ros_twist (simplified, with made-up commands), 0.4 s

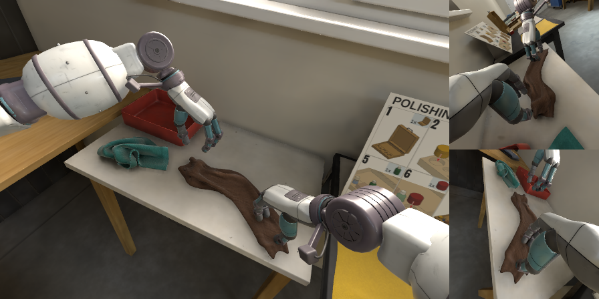R 647 -205 23, 2 1 -100, 61 79 2, 47, tips 21 23 153, 30 91 155, 6 91 154. L 752 67 99, 1 -3 -100, -11 99 -3, 42, tips 21 -27 153, 30 -89 155, 6 -90 154. Base. Camera 335 -158 514, 70 23 -68, 40 -91 11

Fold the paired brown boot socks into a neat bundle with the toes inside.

right_twist: {linear: {x: 0.010, y: 0.010, z: 0.000}, angular: {x: 0.00, y: 0.00, z: 0.00}}
right_gripper: {position: 0.032}
right_thumb: {thumb_x: -0.001, thumb_y: 0.010, thumb_z: 0.000}
right_index: {index_x: 0.000, index_y: -0.012, index_z: 0.000}
right_middle: {middle_x: 0.000, middle_y: -0.014, middle_z: -0.002}
left_twist: {linear: {x: 0.000, y: 0.000, z: 0.000}, angular: {x: 0.00, y: 0.00, z: 0.00}}
left_gripper: {position: 0.042}
left_thumb: {thumb_x: 0.000, thumb_y: 0.000, thumb_z: 0.000}
left_index: {index_x: 0.000, index_y: 0.000, index_z: 0.000}
left_middle: {middle_x: 0.000, middle_y: 0.000, middle_z: 0.000}
cmd_vel: {linear: {x: 0.000, y: 0.000}, angular: {z: 0.000}}
